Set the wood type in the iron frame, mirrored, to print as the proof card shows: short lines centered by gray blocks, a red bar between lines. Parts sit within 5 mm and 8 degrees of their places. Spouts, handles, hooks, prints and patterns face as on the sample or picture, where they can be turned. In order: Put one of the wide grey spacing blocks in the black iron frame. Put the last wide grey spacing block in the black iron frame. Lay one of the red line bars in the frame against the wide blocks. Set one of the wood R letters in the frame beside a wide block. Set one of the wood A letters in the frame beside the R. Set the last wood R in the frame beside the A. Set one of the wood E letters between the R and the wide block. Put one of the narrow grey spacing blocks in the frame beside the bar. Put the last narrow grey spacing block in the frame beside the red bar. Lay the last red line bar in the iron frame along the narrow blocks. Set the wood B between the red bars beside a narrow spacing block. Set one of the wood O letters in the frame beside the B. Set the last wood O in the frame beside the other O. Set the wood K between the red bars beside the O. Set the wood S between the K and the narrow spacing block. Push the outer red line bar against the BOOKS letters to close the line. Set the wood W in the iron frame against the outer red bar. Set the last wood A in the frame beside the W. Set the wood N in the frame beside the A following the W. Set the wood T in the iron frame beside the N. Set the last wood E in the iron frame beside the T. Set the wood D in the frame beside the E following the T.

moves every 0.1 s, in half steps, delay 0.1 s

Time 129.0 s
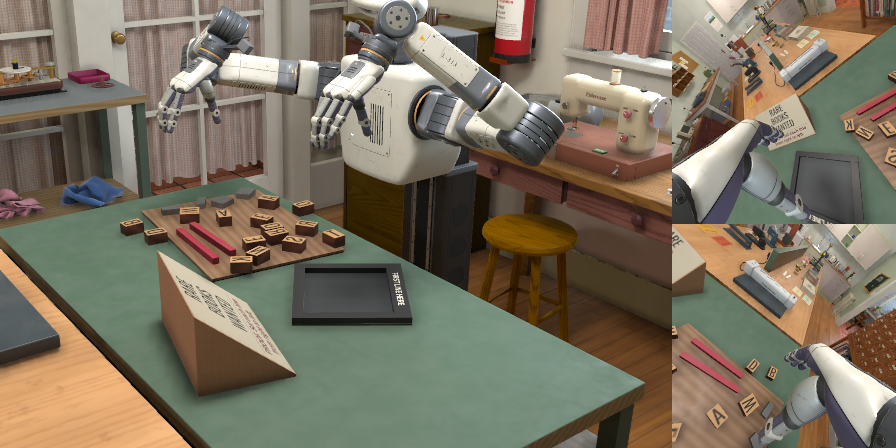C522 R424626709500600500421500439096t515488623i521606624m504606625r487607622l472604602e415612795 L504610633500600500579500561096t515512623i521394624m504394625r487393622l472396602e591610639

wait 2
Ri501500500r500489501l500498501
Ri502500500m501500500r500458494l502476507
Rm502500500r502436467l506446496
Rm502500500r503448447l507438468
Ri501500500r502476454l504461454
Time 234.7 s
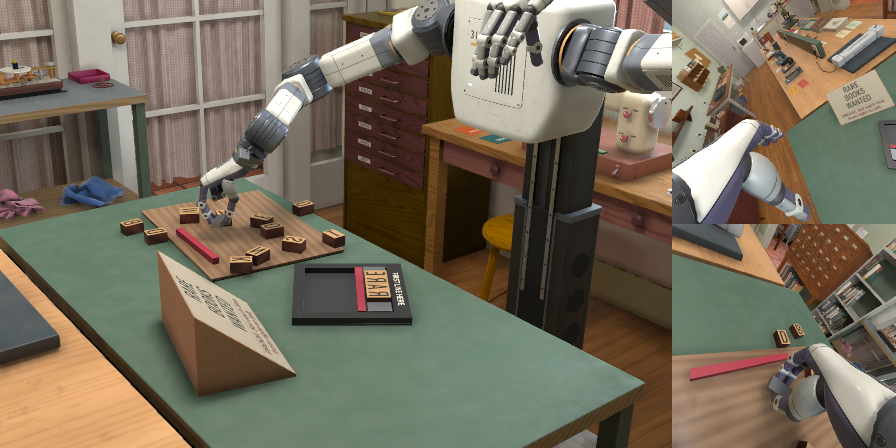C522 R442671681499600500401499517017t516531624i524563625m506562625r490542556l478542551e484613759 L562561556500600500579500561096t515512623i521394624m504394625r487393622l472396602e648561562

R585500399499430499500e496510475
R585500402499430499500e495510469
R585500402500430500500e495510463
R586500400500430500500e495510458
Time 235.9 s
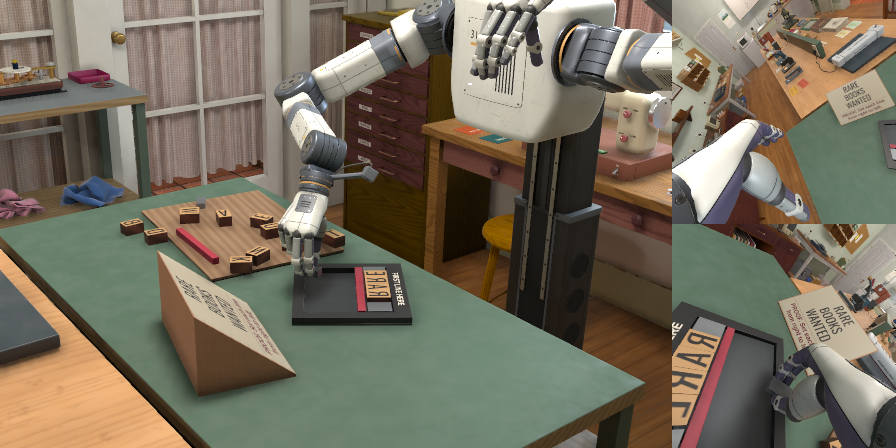C522 R492672623500600500470500405017t515530624i524563625m506562625r490542556l478542551e481617729 L562561556500600500579500561096t515512623i521394624m504394625r487393622l472396602e649561562

R566504423500446500500e507488420
R549502445500460500500
R535502461499472499500
R518500476499484499500
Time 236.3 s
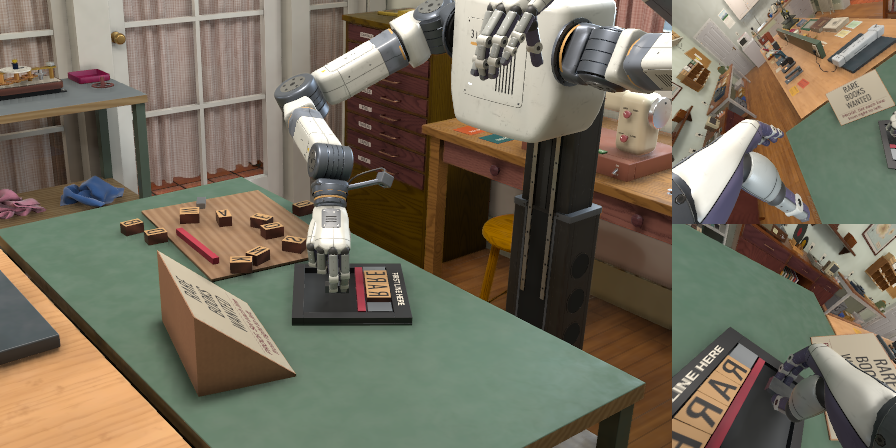C522 R504673608500600500506500400017t515530624i524563625m506562625r490542556l478542551e483614712 L562561556500600500579500561096t515512623i521394624m504394625r487393622l472396602e649561562

hold
R501500499500498500500
hold
hold
hold
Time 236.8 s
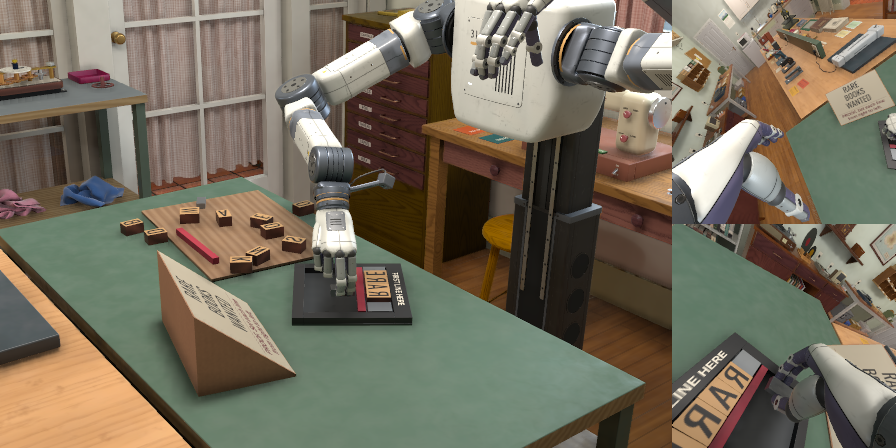C522 R505673606500600500509500400017t515530624i524563625m506562625r490542556l478542551e483614710 L562561556500600500579500561096t515512623i521394624m504394625r487393622l472396602e649561562

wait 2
R501514501500504500500
R504528501500506500500
R504534501
R503530500
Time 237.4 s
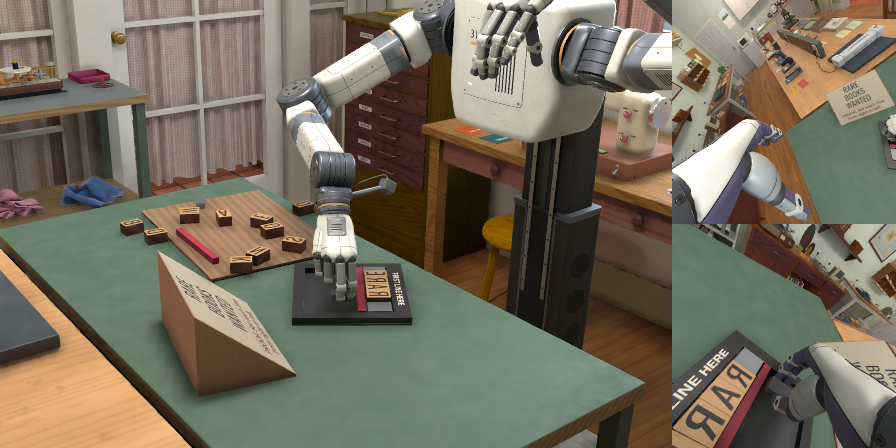C522 R506676607500600500507500400017t515530624i524563625m506562625r490542556l478542551e484616710 L562561556500600500579500561096t515512623i521394624m504394625r487393622l472396602e649561562

R503524500
R501518499t500507498i499498499m500497499
R500510500t500502500i500499500m500499500
Rt500499500i500501500m500501500
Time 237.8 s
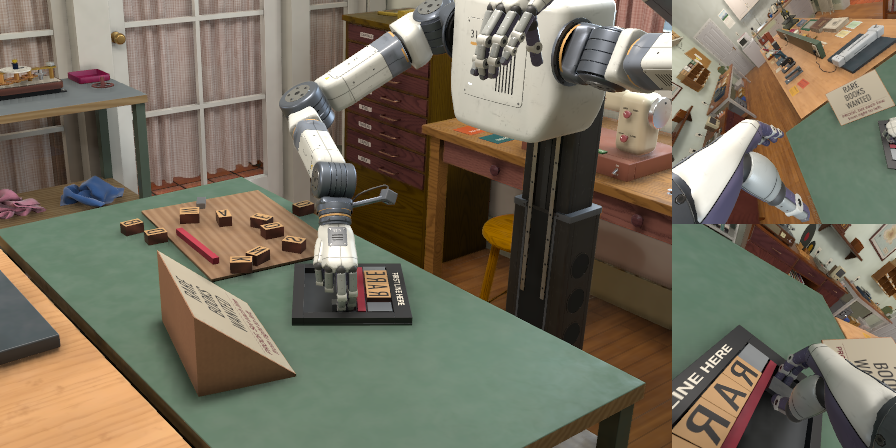C522 R506681606500600500506500400017t515530624i524563625m506562626r490542556l478542551e486618710 L562561556500600500579500561096t515512623i521394624m504394625r487393622l472396602e649561562

Rt500497500i500503500m500503500
Rt500496500i500504500m500504500
hold
Rt500498500i500501500
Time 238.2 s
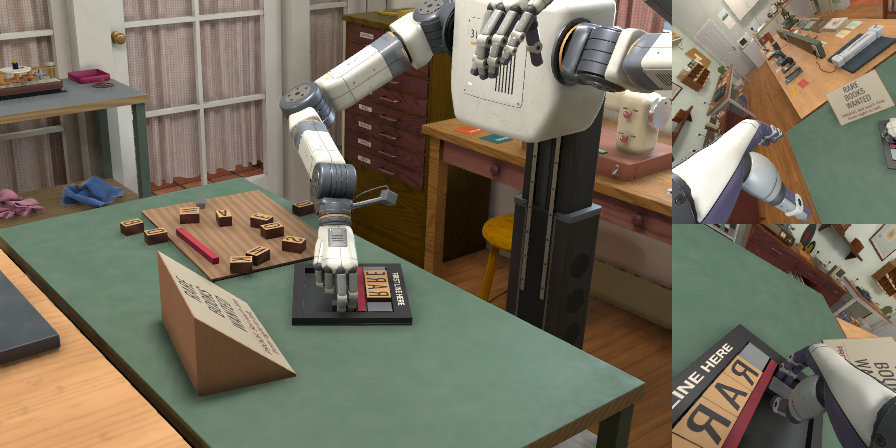C522 R506681607500600500506500400023t515527625i524566625m506564625r490542556l478542551e486619710 L562561556500600500579500561096t515512623i521394624m504394625r487393622l472396602e649561562

Rm500502500
R500500500497502500500m500502500
R499498501484502499500
R499494504472500499500
R499492507462500498500m500501500r500499502l500499501
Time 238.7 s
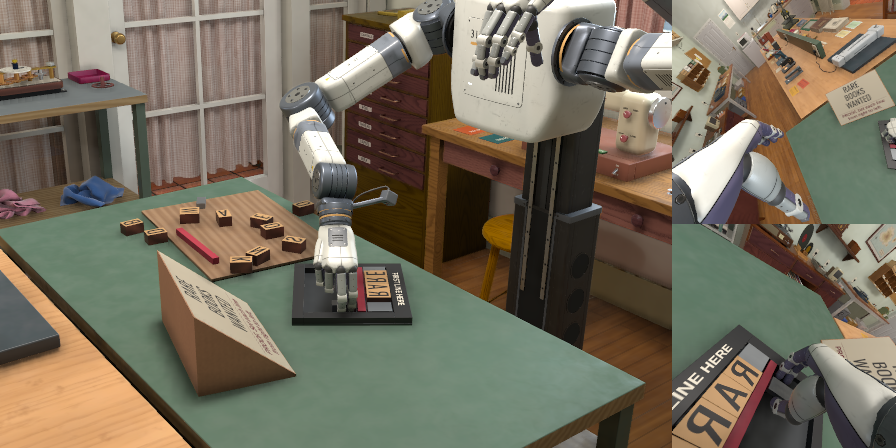C522 R506681606500600496506496400026t515526625i524567625m506567625r490542556l478542551e486620712 L562561556500600500579500561096t515512623i521394624m504394625r487393622l472396602e649561562

R499490501462500498500r500497503l500500503
R501496484474500499500r500498506l500499504
R502498467t500501500i500501500r500499504l501497504
R504500463r500500503l501497504
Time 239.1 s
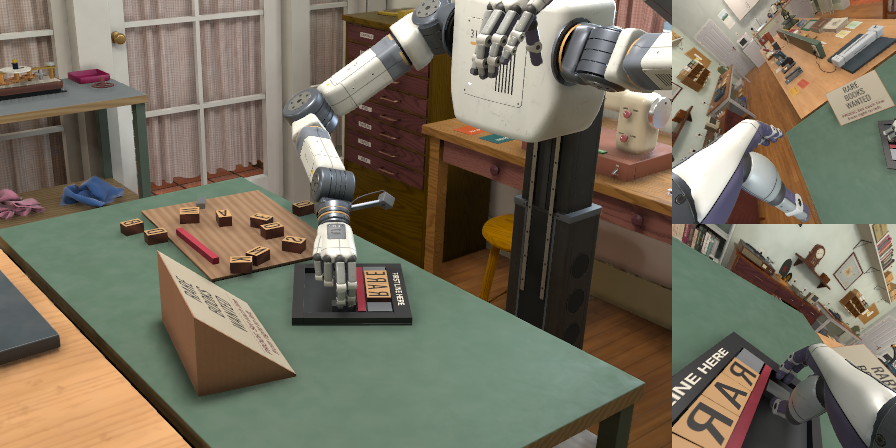C522 R506679606501596474506474404026t515526625i524566625m506568625r490540559l478541554e487625721 L562561556500600500579500561096t515512623i521394624m504394625r487393622l472396602e649561562

R500500473r500500502l501499503
R498500487r500500502
Rr500500502
R500500503l500500501
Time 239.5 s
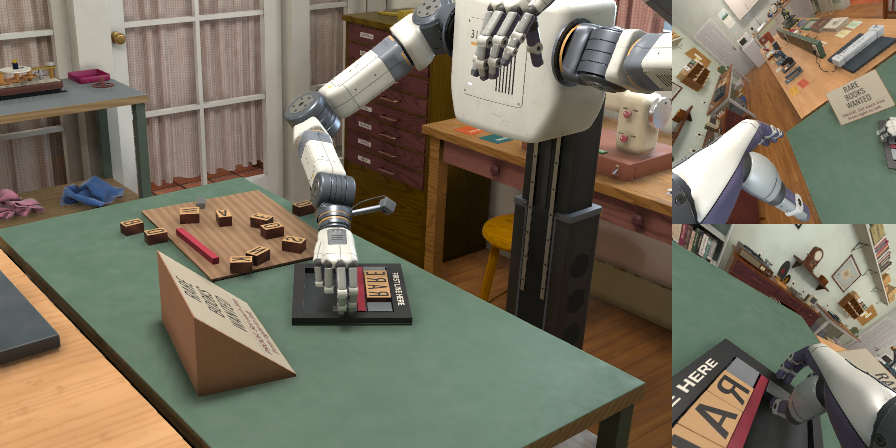C522 R506679600502596473506473404027t515525625i524567625m506568625r490540563l479539558e488625716 L562561556500600500579500561096t515512623i521394624m504394625r487393622l472396602e649561562

R500500503
R500500503
hold
hold
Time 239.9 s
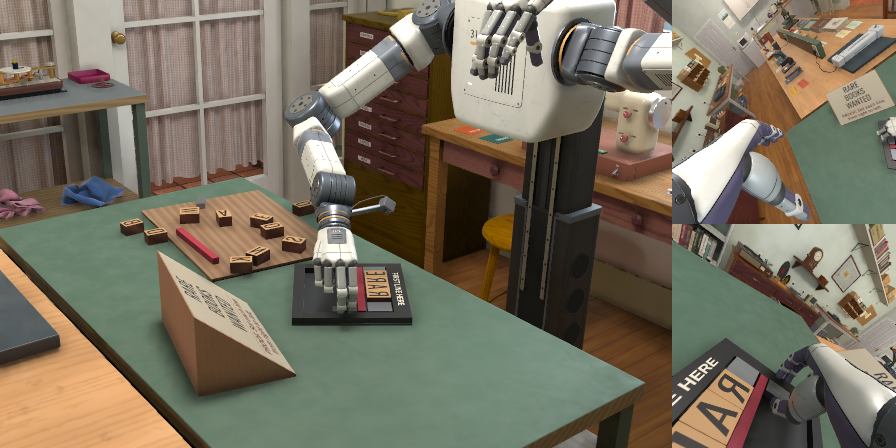C522 R506679601502596473506473404026t515526625i524567625m506568625r490540564l479539558e488625717 L562561556500600500579500561096t515512623i521394624m504394625r487393622l472396602e649561562

hold
hold
Rr500500501
Rl500500501
hold
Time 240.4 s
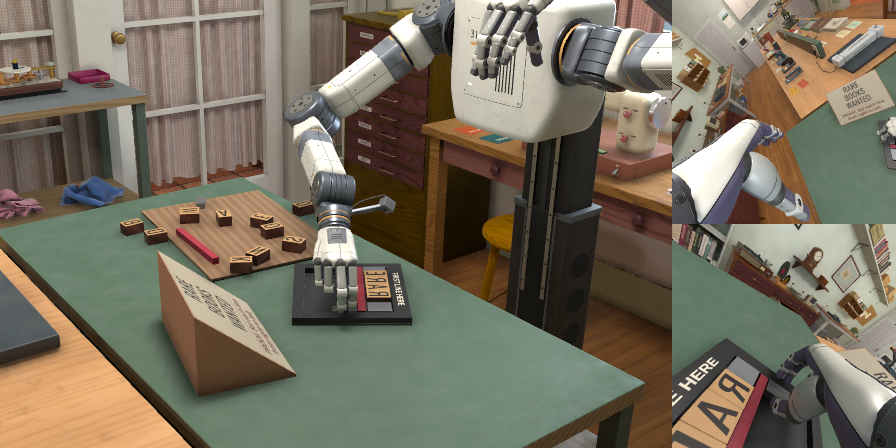C522 R506679601502596473506473404026t515526625i524567625m506568625r490540565l478539559e488625717 L562561556500600500579500561096t515512623i521394624m504394625r487393622l472396602e649561562

hold
R500490497513500501500
R500480494526500501500e481458461
R501468493536500502500r500500501
R498464496538500502500t500498500i500501500m500501500
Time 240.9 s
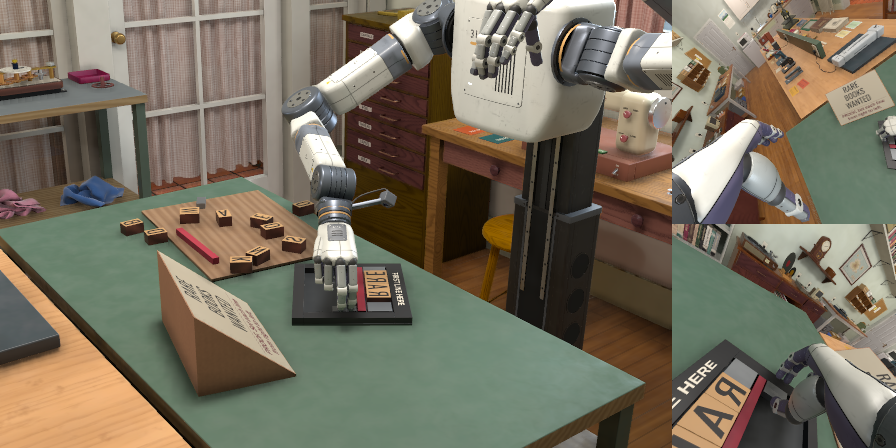C522 R506677601501599483506483402026t515527625i524567625m506568625r490540565l478539559e487622713 L562561556500600500579500561096t515512623i521394624m504394625r487393622l472396602e649561562

R491468510528504501500
R481478531513510501500
R468488557503518500500
R455488572500522500500
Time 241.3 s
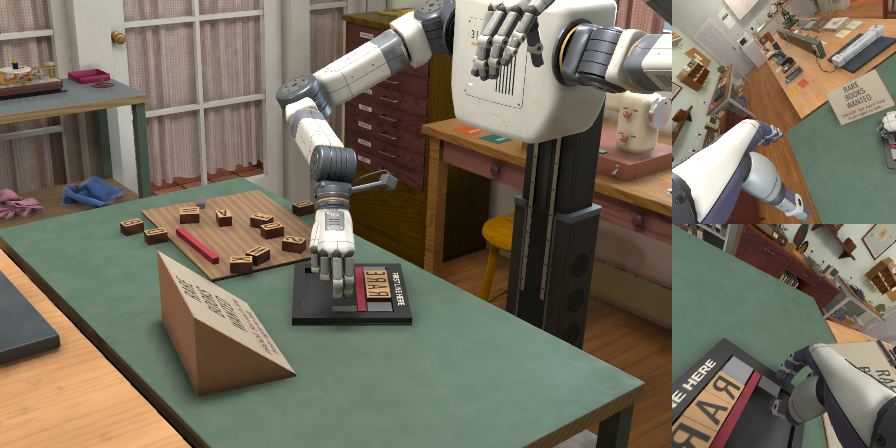C522 R503671606500600499500499400029t515525625i524568625m506569626r490540566l478539559e483614711 L562561556500600500579500561096t515512623i521394624m504394625r487393622l472396602e649561562

R443492588500528500500
R438494600500532500500e482490602
R435494606500534500500
R434494607500534500500
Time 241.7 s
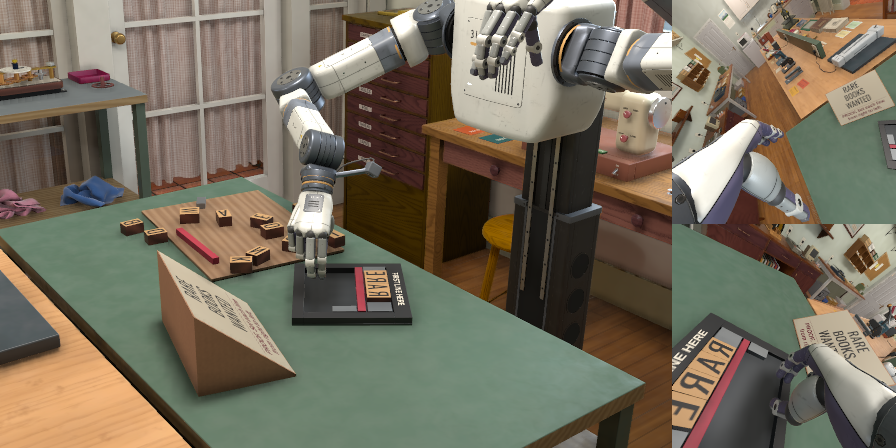C522 R493669622499600498482498402029t515525625i524568625m506569626r490540566l478539559e480614725 L562561556500600500579500561096t515512623i521394624m504394625r487393622l472396602e649561562

R432496606501536499500
R432498606501536499500
R432498606501534499500
R434498607501534501500e511470596
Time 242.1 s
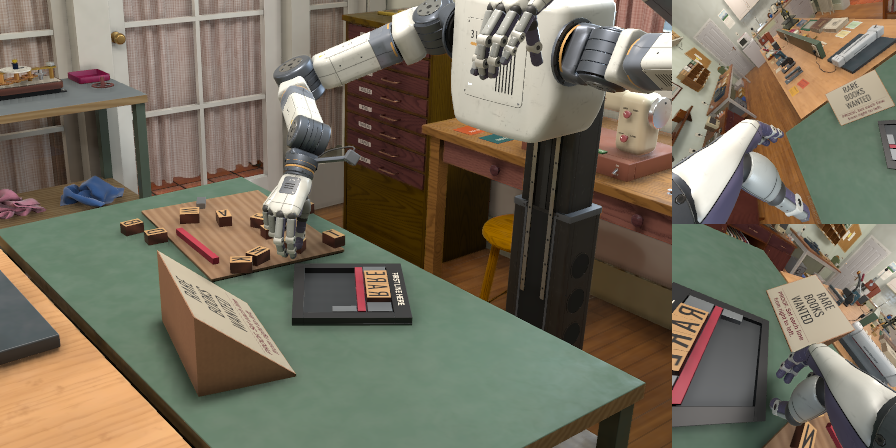C522 R480669643500600499459499409029t515525625i524568625m506569626r490540566l478539559e480611746 L562561556500600500579500561096t515512623i521394624m504394625r487393622l472396602e649561562

R435498606501534501500e513464587
R432500606501534501500
R432500606500534500500
R434500604500534500500
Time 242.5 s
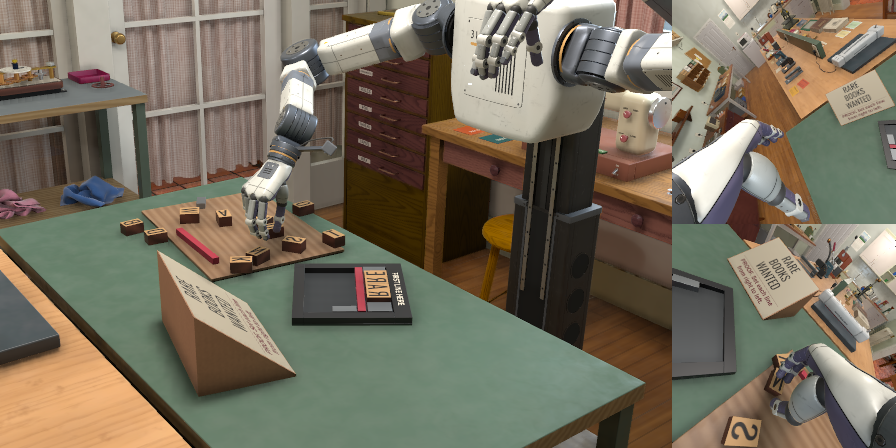C522 R466668664499600499439499421029t515525625i524568625m506569626r490540566l478539559e483605764 L562561556500600500579500561096t515512623i521394624m504394625r487393622l472396602e649561562

R432500606501534499500
R431502607501534499500
R432502606500534500500
R435504606500534500500
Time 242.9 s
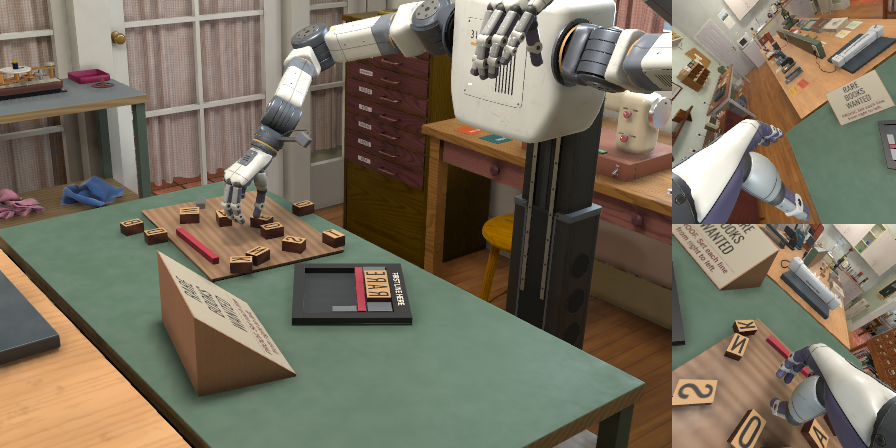C522 R453669685500600499422499437029t515525625i524568625m506569626r490540566l478539559e488598778 L562561556500600500579500561096t515512623i521394624m504394625r487393622l472396602e649561562

R435506606500536500500
R432506606500536500500
R432506606503534500500
R432506606503534500500
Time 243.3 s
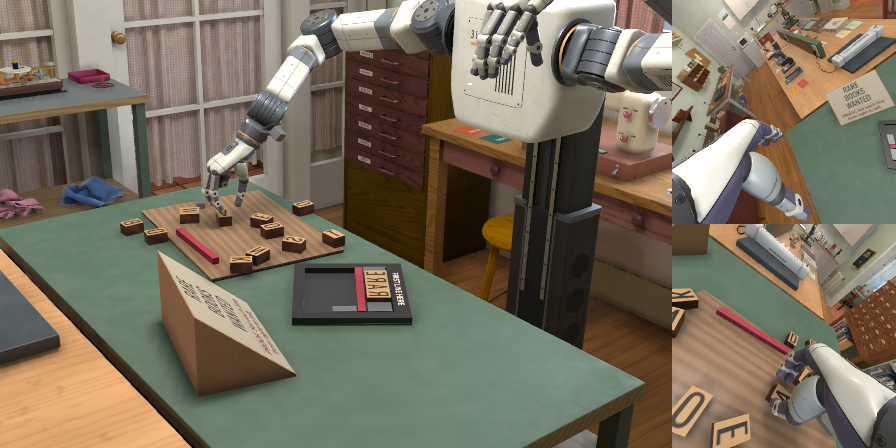C522 R440669706500600499410499457029t515525625i524568625m506569626r490540566l478539559e493591787 L562561556500600500579500561096t515512623i521394624m504394625r487393622l472396602e649561562

R435506606500534500500
R435506603500534500500
R444504590500530500500
R455504572500524500500
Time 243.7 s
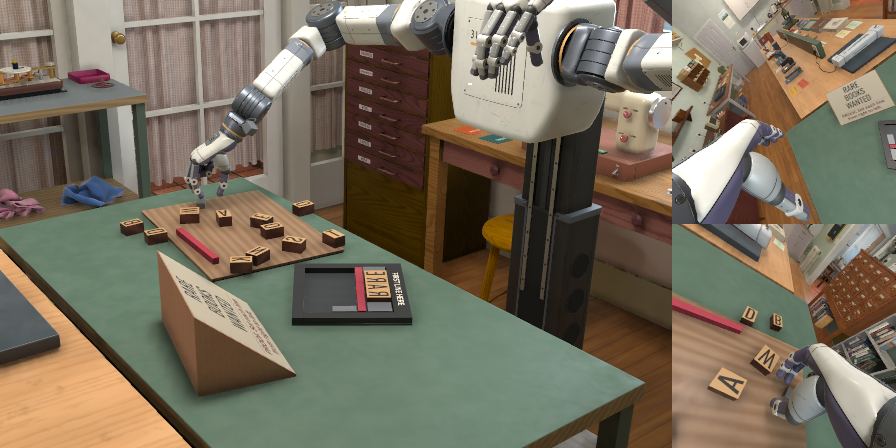C522 R427671726500600500402500479029t515525625i524568625m506569626r490540566l478539559e497586791 L562561556500600500579500561096t515512623i521394624m504394625r487393622l472396602e649561562

R468504551501516501500
R478502534501510501500
R491502516500506500500
R497500506
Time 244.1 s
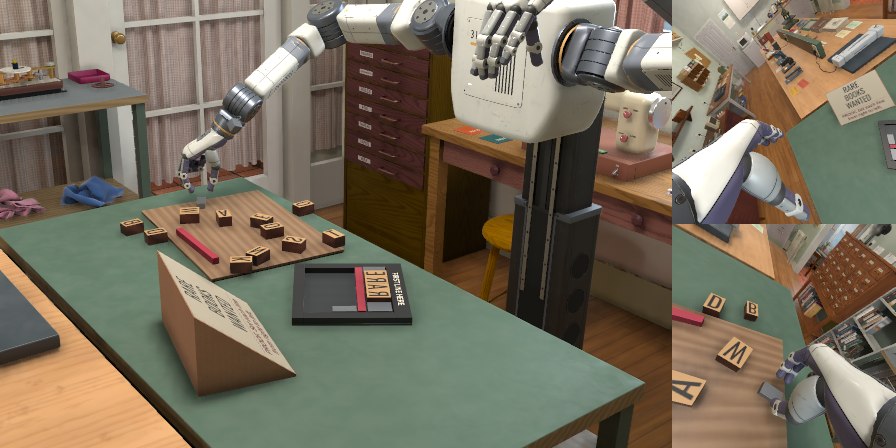C522 R421671736500600500401500489029t515525625i524568625m506569626r490540566l478539559e497585792 L562561556500600500579500561096t515512623i521394624m504394625r487393622l472396602e649561562

R500500500
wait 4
R500510500
R499522499
R499532499
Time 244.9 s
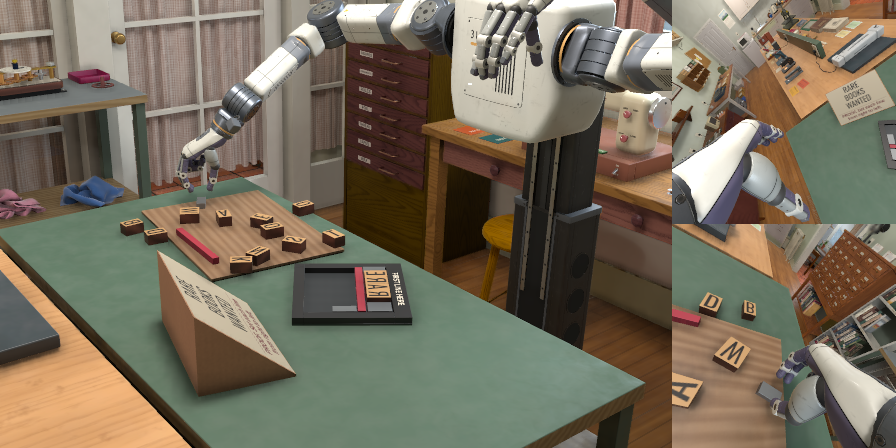C522 R421672736500600500401500490029t515525625i524568625m506569626r490540566l478539559e497585792 L562561556500600500579500561096t515512623i521394624m504394625r487393622l472396602e649561562

R500532500
R500530500
R500524500t500506500i500496500m500494500e492508491
R500516500501500501500e494504492
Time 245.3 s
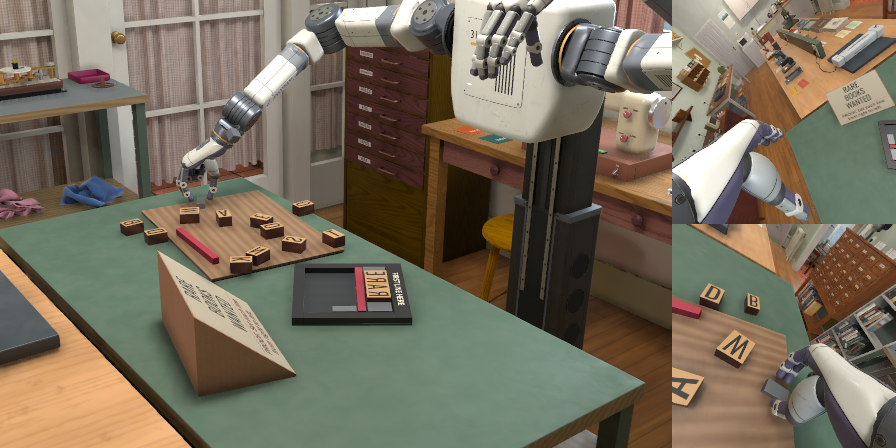C522 R421678736500600500401500490029t515525625i524568625m506568626r490540566l478539559e496589790 L562561556500600500579500561096t515512623i521394624m504394625r487393622l472396602e649561562

Rt500506500m500494500e496500496
R500504500t500505500i500496501m500494500
R500502500t500500499i500496501m500499500
Ri500495500
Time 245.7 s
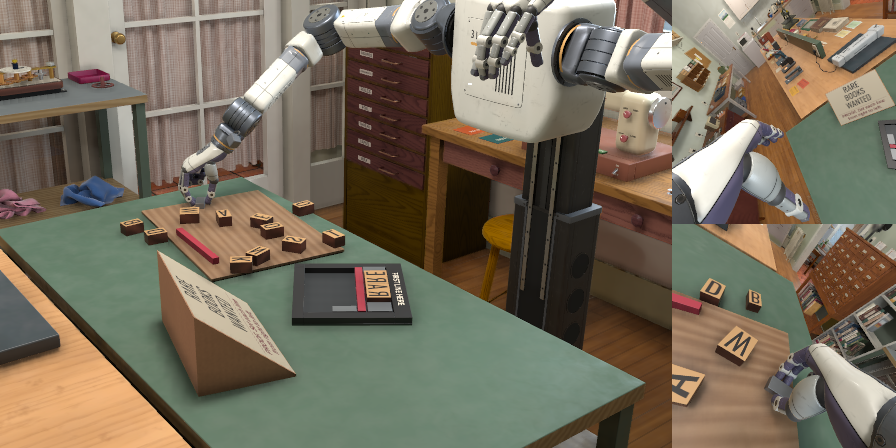C522 R421680736499600500401499490018t515530625i524564626m507562626r490540566l478539559e495589790 L562561556500600500579500561096t515512623i521394624m504394625r487393622l472396602e648561562

R500500500t501505499i500498499m500497499
R500490500t501510498i499497498m500495498r500501498l501500499
R500478500t501513498m500494498r500500497l501500497
R500466500i499496499
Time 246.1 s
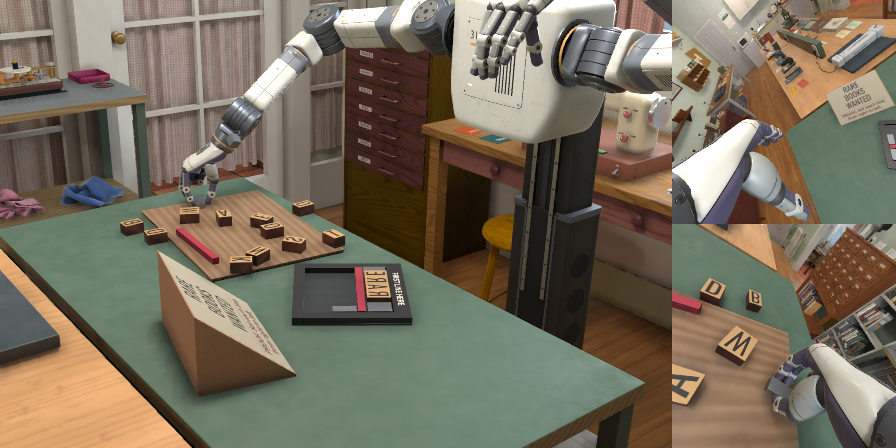C522 R421679736500600500401500490017t515530624i524562625m507562626r490540565l479539559e496588790 L562561556500600500579500561096t515512623i521394624m504394625r487393622l472396602e648561562

R500462500m499494498r500500497
R500472500t501510497i499495499r500500497l501501497
hold
Rr500500497
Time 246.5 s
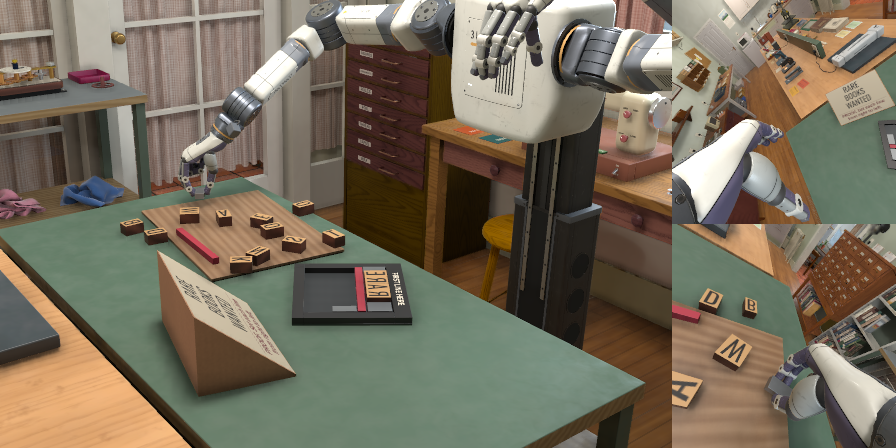C522 R421673736500600500401500490016t515531625i524563626m506562626r490540562l479539556e497586791 L562561556500600500579500561096t515512623i521394624m504394625r487393622l472396602e648561562

Rr500500497l500500498
R500500500
R507498493500498500500t500510497r500501497l500500498
R517494481500492500500
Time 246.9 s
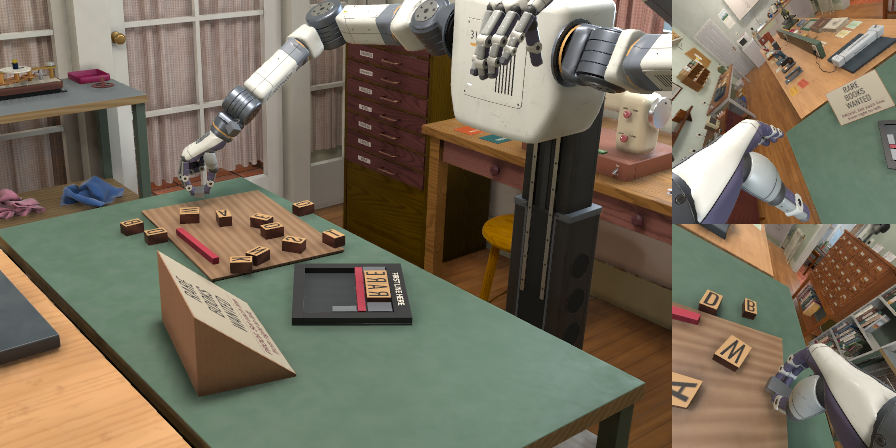C522 R421673736500600500401500490016t515531625i523563626m506562626r491540559l479540553e497586792 L562561556500600500579500561096t515512623i521394624m504394625r487393622l472396602e648561562

R532492464500484500500
R544492448500476500500r499501499l500501499
R558494432500468500500
R569496420500462500500
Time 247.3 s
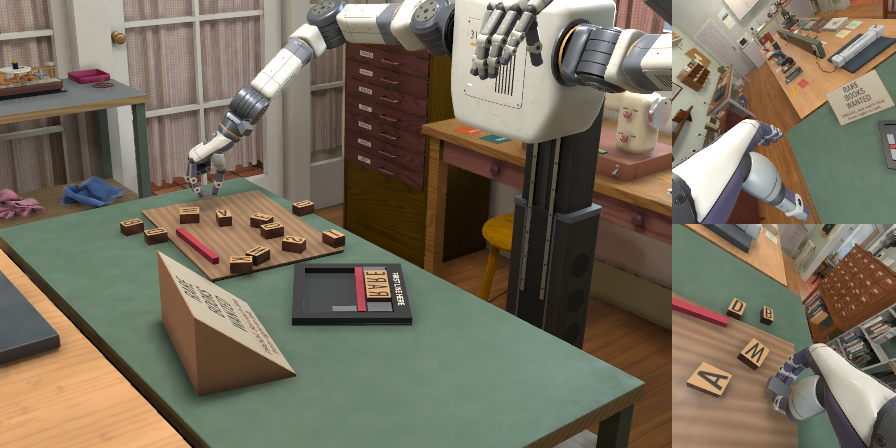C522 R429671726499600500403499475016t515531624i523563626m506562626r490541557l479541551e497585792 L562561556500600500579500561096t515512623i521394624m504394625r487393622l472396602e648561562

R576496412499460499500r500502499l500501499
R580498408499458499500
R580498408500458500500
R578500409500460500500
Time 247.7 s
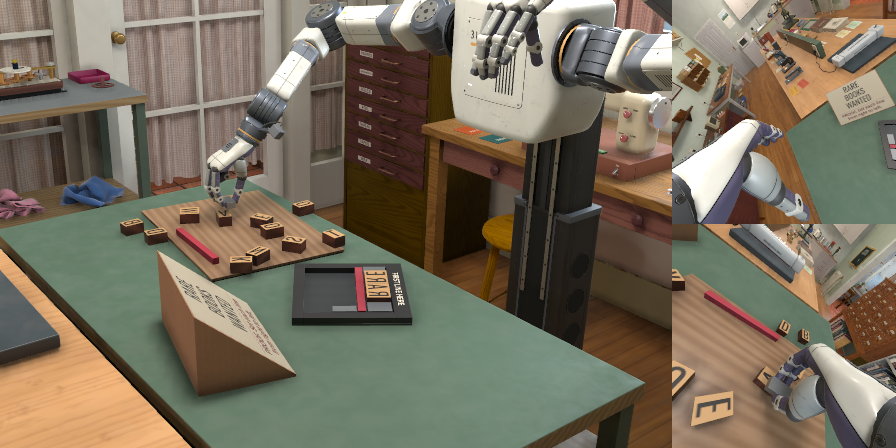C522 R444671709499600500414499449016t515531624i523563626m506562626r490543556l478542551e496587790 L562561556500600500579500561096t515512623i521394624m504394625r487393622l472396602e648561562

R578498406500458500500
R576498409501460499500e478526470
R577498411500460497500e477526466
R580500408499458499500e475530459
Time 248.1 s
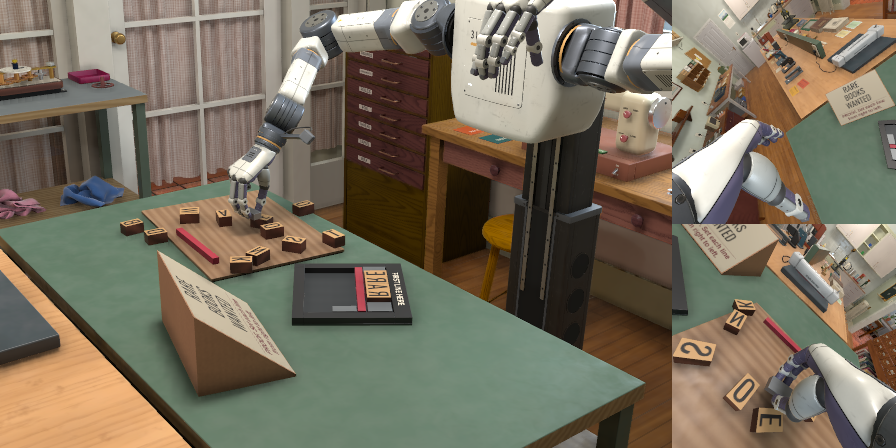C522 R458671693499600501428500430016t515531624i523563626m506562626r490543556l478542550e493592787 L562561556500600500579500561096t515512623i521394624m504394625r487393622l472396602e648561562

R578502409499458499500
R580500408500458500500
R578502409500458500500
R578500409500458500500
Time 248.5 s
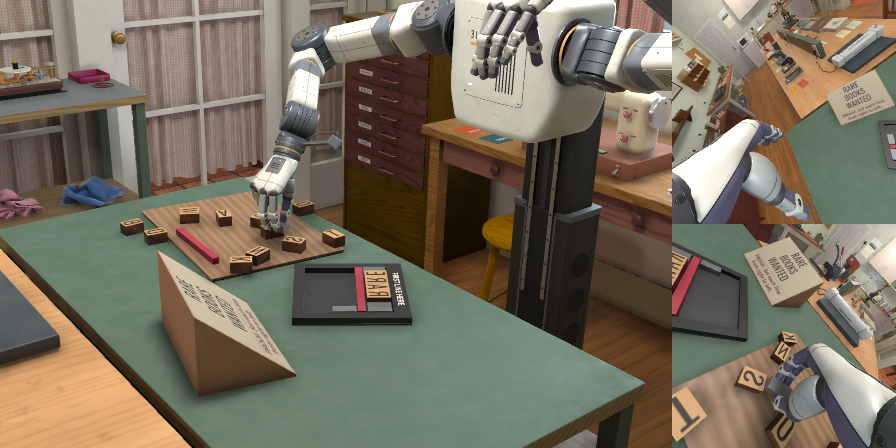C522 R473671675500600500451500413016t515531624i523563626m506562626r490543556l478542550e488598778 L562561556500600500579500561096t515512623i521394624m504394625r487393622l472396602e649561562

R576500409499460499500
R578500409499460499500e474532421
R577502411500460500500e475528414
R576502409500458500500e478526408
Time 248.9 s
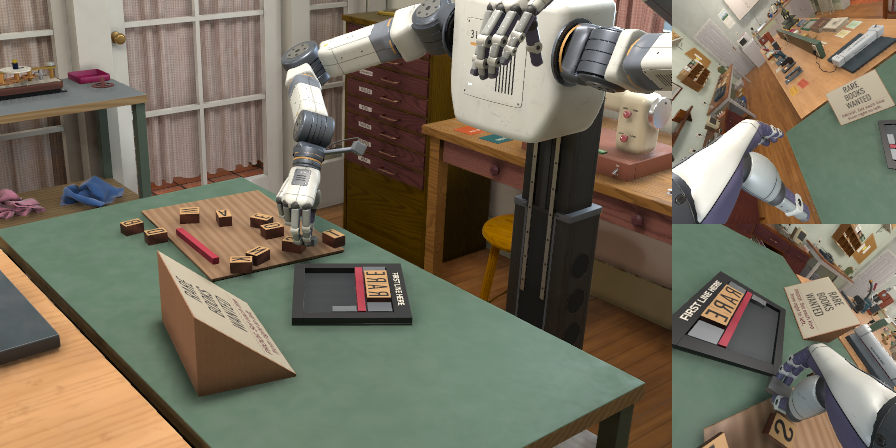C522 R490671655500600500480500402016t515531624i523563626m506562626r490543556l478542550e482607759 L562561556500600500579500561096t515512623i521394624m504394625r487393622l472396602e649561562

R570504415500462500500e484524410
R561506429499468499500e490518421
R545506449499476499500
R531508466500484500500
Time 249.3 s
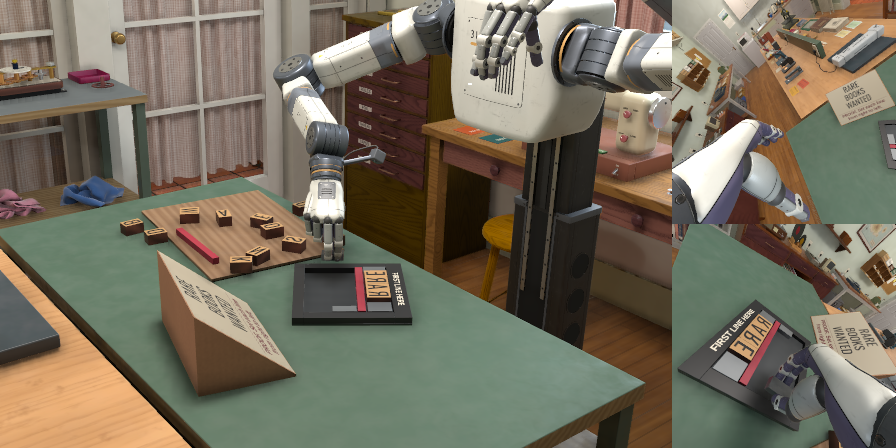C522 R503672640500600500503500400016t515531624i523563626m506562626r490543556l478542550e480611744 L562561556500600500579500561096t515512623i521394624m504394625r487393622l472396602e649561562

R517512481500490500500
R507524493
R501532499
R500536500t499510498
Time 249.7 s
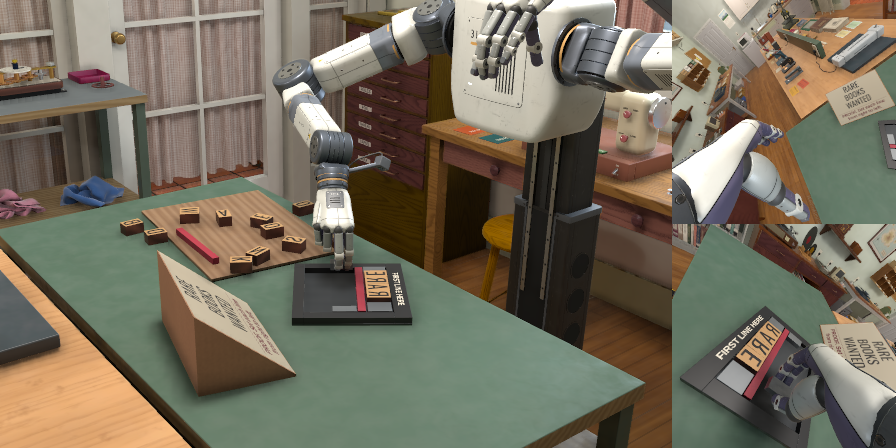C522 R505676638500600500508500400016t515531624i523563626m506562626r490543556l478542550e480613740 L562561556500600500579500561096t515512623i521394624m504394625r487393622l472396602e649561562

R500528500
R500520500
R500512500t500505499i500498500m500497499
Rt501500500i500501500m500499500
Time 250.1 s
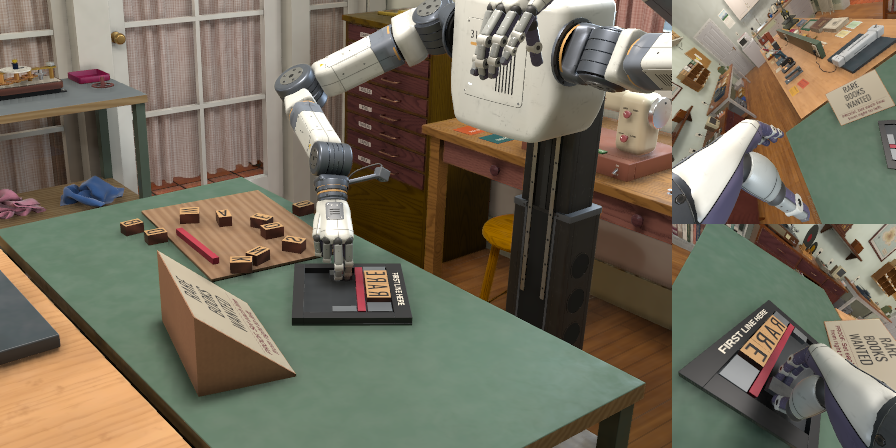C522 R505680638500600500507500400017t513530625i523562626m506562626r490543556l478542550e481615740 L562561556500600500579500561096t515512623i521394624m504394625r487393622l472396602e649561562

R500502500t501498500i500503500m500502500
Rt501496500i500505500m500504500
Rt500496500i500505500m500505500
Rt500498500i500503500m500505500r500499501l500500501
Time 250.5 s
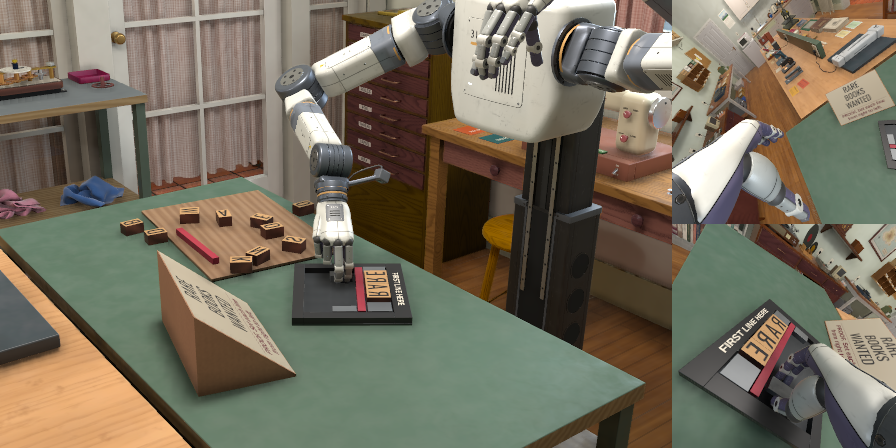C522 R505681638500600500508500400023t514527625i523566626m506565626r490543556l478542550e481616740 L562561556500600500579500561096t515512623i521394624m504394625r487393622l472396602e649561562

Rm500502499r500498504l500499503
Rt501500499l501497504
Rr500499507l500499504
Ri500499500r500499505l500499502
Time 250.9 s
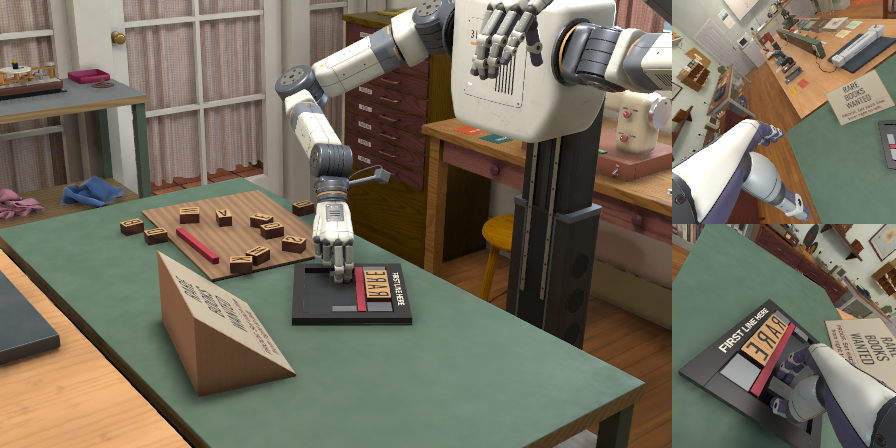C522 R505681638500600500507500400026t515526625i523568626m506568625r490541559l478540554e481616740 L562561556500600500579500561096t515512623i521394624m504394625r487393622l472396602e649561562

R500498497507500501500r500500504l500500502
R501494496523500502500r500500502
R501490493536500502500r500500502l501500502
R500490494540500503500
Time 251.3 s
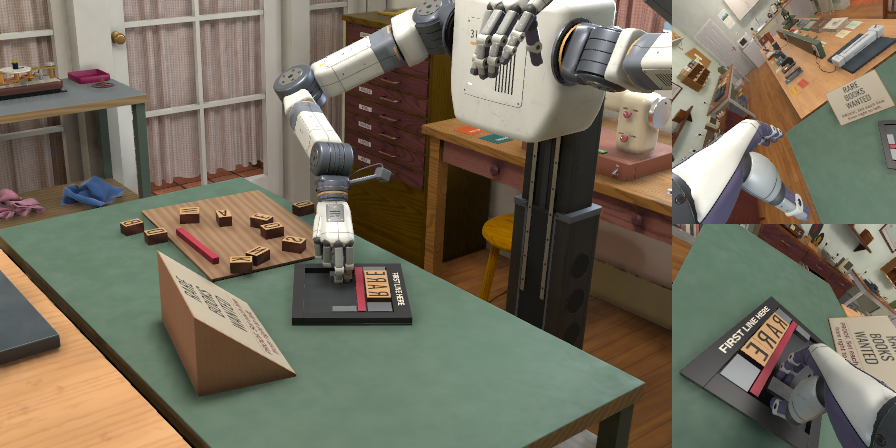C522 R505680638499599512507512401026t515526624i523567626m506568625r490541565l478539556e480614734 L562561556500600500579500561096t515512623i521394624m504394625r487393622l472396602e649561562

R500494506533500502500l500500502
R500496521517500502500r500500501l500500502
R499498531
R499500528
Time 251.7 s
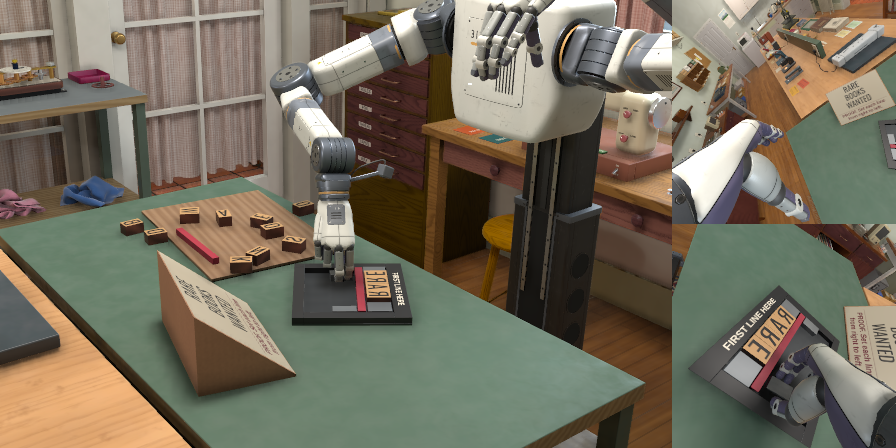C522 R505679640498596527507527404026t515526624i523567626m506568625r490540566l478539559e479612728 L562561556500600500579500561096t515512623i521394624m504394625r487393622l472396602e649561562

R500500518500500500500
hold
R501500499
R501500496i500499499
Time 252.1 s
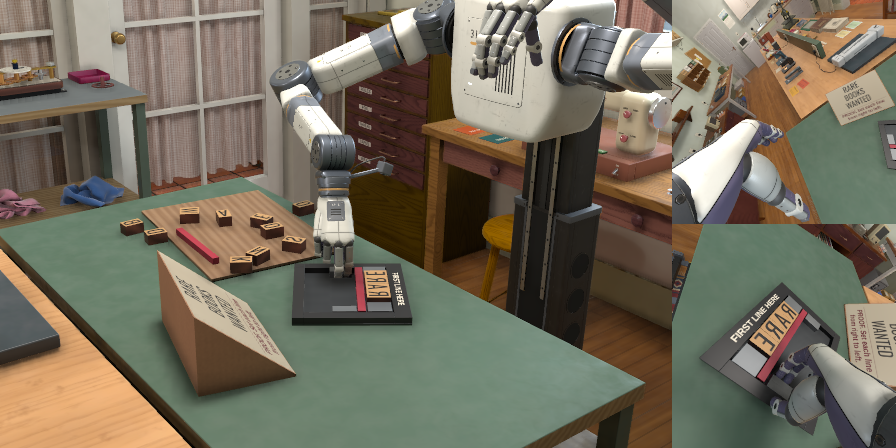C522 R505679643498596527507527404027t515526624i523568626m506568625r490540566l478539559e479611731 L562561556500600500579500561096t515512623i521394624m504394625r487393622l472396602e649561562

R501500496
hold
hold
R499500499
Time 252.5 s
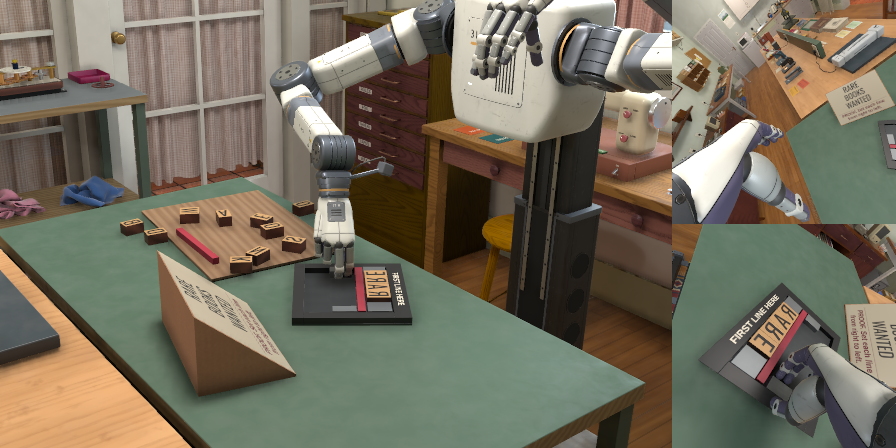C522 R505679643498596527507527404026t515526624i523567625m506568625r490540566l478539559e479612731 L562561556500600500579500561096t515512623i521394624m504394625r487393622l472396602e649561562

hold
hold
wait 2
R500490503487500499500
R500480503474500499500
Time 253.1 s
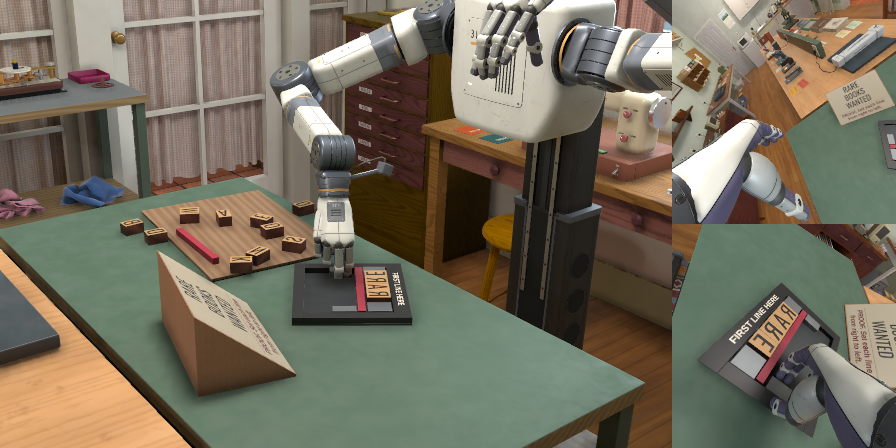C522 R505679643498596527507527404026t515526624i523567625m506568625r490540566l478539559e479611731 L562561556500600500579500561096t515512623i521394624m504394625r487393622l472396602e649561562

R499468507464500498500
R498462509463502496500i500501500
R481466512474508499500t500504499i500499500m500498499r500500499
R461474516487516499500t500502500m500498500r499500500e498480544
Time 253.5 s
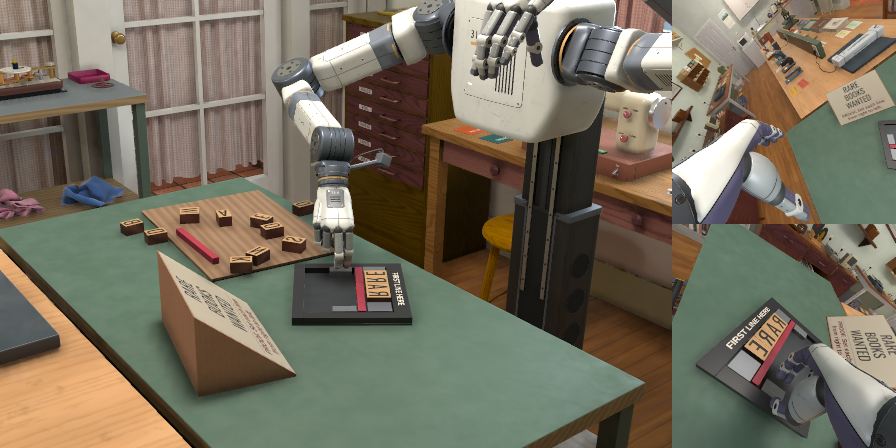C522 R504673643500600504506504400026t515526624i523567625m506568625r490540566l478539559e480611745 L562561556500600500579500561096t515512623i521394624m504394625r487393622l472396602e649561562

R435482525497526500500t500503500i500499500m500498500r500500499
R413488532500534500500t501506499i500497499m500497499r500500497l500500498
R390490542500544500500t500499500i500500501m500499500r501500500l500500501
R377494548500548500500t500503500i500498500m500498500r500500499l501500500
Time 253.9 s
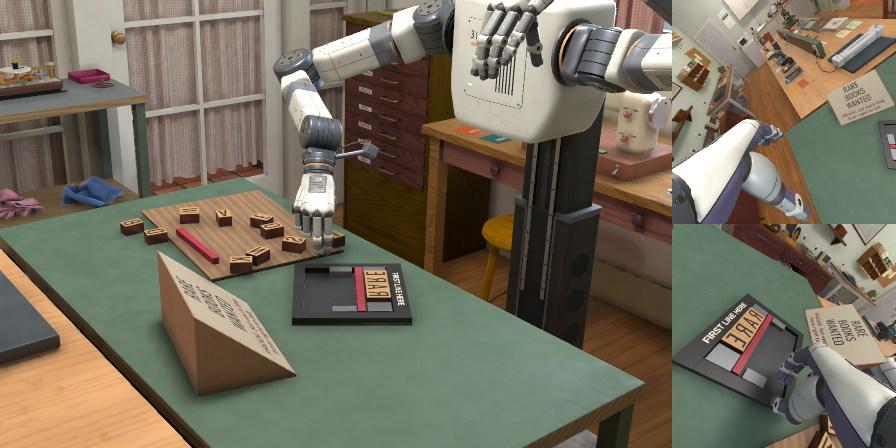C522 R493669647500600501491501400021t515530624i523566625m506565625r490540565l478539559e480607751 L562561556500600500579500561096t515512623i521394624m504394625r487393622l472396602e649561562

R368496551500552500500t500499501i500502501m500501501r500500502l501500501
R370498550500552500500t500498501i501500500l500500501
R371500548500552500500i500501500
R370502550499554501500e502488518
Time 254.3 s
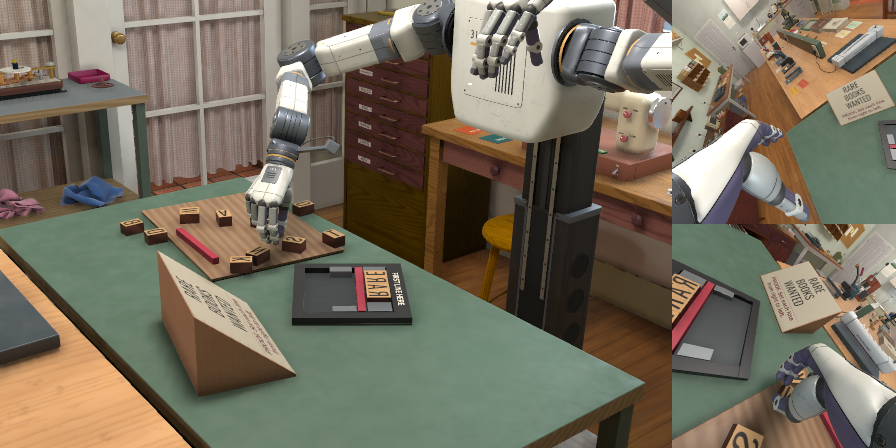C522 R469668657501600501459501409020t515530624i524566625m506565625r490540565l479539559e481604760 L562561556500600500579500561096t515512623i521394624m504394625r487393622l472396602e649561562

R372506550499552501500e500490508
R374508548500550503500
R389510543501544501500
R411512533501536501500
